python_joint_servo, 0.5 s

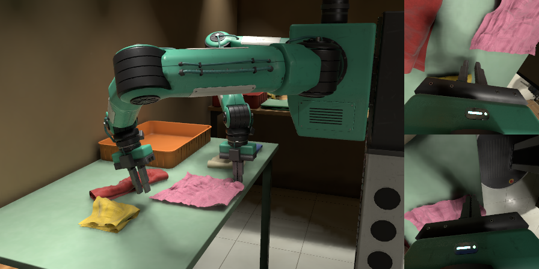R joints 95 1 -124 121 -103 58 32, 313 35 20, -3 0 -100, -100 0 3, 2. L joints 93 46 -117 98 101 -75 -42, 528 274 50, -28 0 -96, -96 0 28, 16. Torso joints 643. Base. Camera -22 1191 489, 36 -90 -26, -93 -37 -1
right.servo_j([1.657, 0.016, -2.165, 2.116, -1.797, 1.005, 0.562])
right.gripper.move(0.002)
left.servo_j([1.623, 0.802, -2.044, 1.717, 1.768, -1.317, -0.732])
left.gripper.move(0.016)
torso.move(0.643)
base.move(0.000, 0.000, 0.000)

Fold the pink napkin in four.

right.servo_j([1.656, 0.016, -2.166, 2.115, -1.798, 1.005, 0.562])
right.gripper.move(0.003)
left.servo_j([1.737, 0.939, -2.066, 2.025, 1.649, -1.294, -0.539])
left.gripper.move(0.031)
